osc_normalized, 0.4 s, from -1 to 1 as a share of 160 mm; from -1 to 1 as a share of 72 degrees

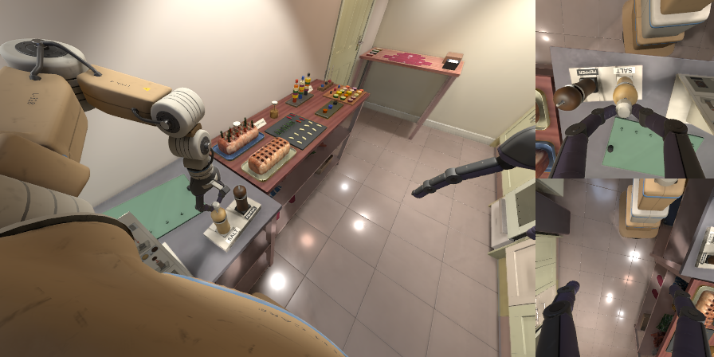R 375 -165 438, 0 0 -100, 0 100 0, 126, tips 0 -74 146, 0 74 147. L 273 345 204, 0 0 -100, -100 4 0, 17, tips 0 16 145, 0 -18 146. Base. Head 30 48. Camera 84 41 679, 58 33 -75, 50 -87 0

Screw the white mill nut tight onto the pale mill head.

[0.000, 0.000, 0.000, 0.000, 0.000, 0.000, -1.00, 0.000, 0.000, 0.000, 0.000, 0.000, 0.000, -0.008, -0.003, -0.017, -0.002, -0.004, 0.000, 0.95, 0.000, 0.000, 0.000, 0.000, 0.000, 0.000, 0.000, 0.000, 0.000, 0.000, 0.000]
